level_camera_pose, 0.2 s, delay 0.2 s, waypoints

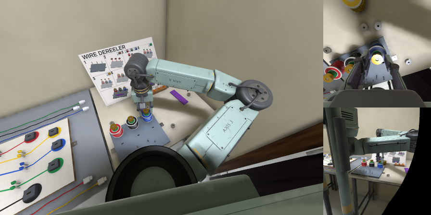R -80 462 322, 0 100 -1, 99 0 11, 38. Base. Head -10 54. Camera 1339, 0 81 59, 100 0 0
R480615331500600499599500511038 B500500500 E500500

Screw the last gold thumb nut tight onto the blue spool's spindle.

R480615330500600500564500577024 E505499
